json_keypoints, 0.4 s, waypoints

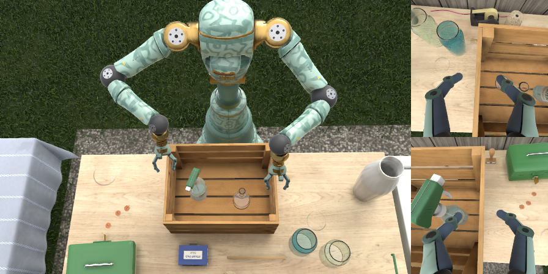R 435 -224 1129, 66 5 -75, 8 -100 0, 44, tips 0 -28 96, 0 27 97. L 503 164 1127, 57 0 -82, 0 -100 0, 44, tips 0 28 97, 0 -27 97. Camera 877 10 2382, -41 -7 -91, -2 100 -7
{"right": {"points": [355.9, -229.9, 1219.4, 432.6, -191.6, 1129.4, 437.7, -255.7, 1129.5], "thumb": [0.0, -27.9, 96.0], "index": [0.0, 27.3, 96.9]}, "left": {"points": [434.3, 164.1, 1225.2, 502.9, 131.8, 1126.9, 503.2, 195.6, 1126.8], "thumb": [0.0, 27.7, 96.6], "index": [0.0, -27.0, 96.8]}}

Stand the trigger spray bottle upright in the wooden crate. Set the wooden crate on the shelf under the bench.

{"right": {"points": [352.2, -227.5, 1212.2, 435.3, -195.3, 1125.5, 435.1, -260.1, 1125.5], "thumb": [0.0, -28.2, 96.0]}, "left": {"points": [434.9, 163.9, 1224.4, 503.5, 131.5, 1126.1, 503.8, 195.5, 1126.0], "thumb": [0.0, 27.3, 96.6], "index": [0.0, -27.3, 96.9]}}
